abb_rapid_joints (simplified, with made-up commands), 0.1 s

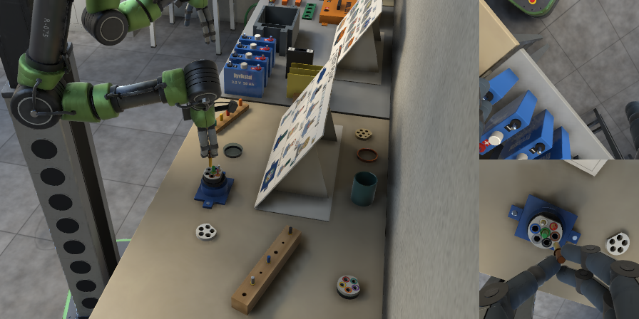R joints -1 -27 127 36 -102 85, 289 -165 998, 7 -8 -99, 20 -98 9, 0, tips 0 -7 145, 12 10 146, -12 4 145. L joints 31 -16 126 -42 -105 -104, 272 420 1042, 0 0 -100, -51 86 0, 126, tips 0 75 145, 12 -74 147, -12 -74 147. Torso joints 813. Base. Camera 303 -1180 1802, 5 77 -64, 100 -7 0
T_ROB_R: MoveAbsJ [-0.8,-27.1,127.2,35.7,-101.9,85.1], v10, fine, tool0;
T_ROB_R: g_MoveTo 0.0;
T_ROB_R: Set_thumb [0.0,-7.4,144.6];
T_ROB_R: Set_index [11.5,10.4,146.4];
T_ROB_R: Set_middle [-11.5,3.8,145.0];
T_ROB_L: MoveAbsJ [31.4,-16.2,126.2,-41.6,-104.6,-103.9], v10, fine, tool0;
T_ROB_L: g_MoveTo 126.1;
T_ROB_L: Set_thumb [0.0,75.2,145.4];
T_ROB_L: Set_index [11.5,-74.1,146.5];
T_ROB_L: Set_middle [-11.5,-74.1,146.5];
Set_torso [813.0];
Set_base [0.0,0.0,0.0];

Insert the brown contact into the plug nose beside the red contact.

T_ROB_R: MoveAbsJ [-2.2,-28.1,126.0,34.6,-98.2,84.0], v60, fine, tool0;
T_ROB_R: Set_thumb [0.0,-3.4,143.0];
T_ROB_R: Set_index [11.5,4.5,144.4];
T_ROB_R: Set_middle [-11.5,3.0,144.7];
Set_base [0.1,0.0,0.0];
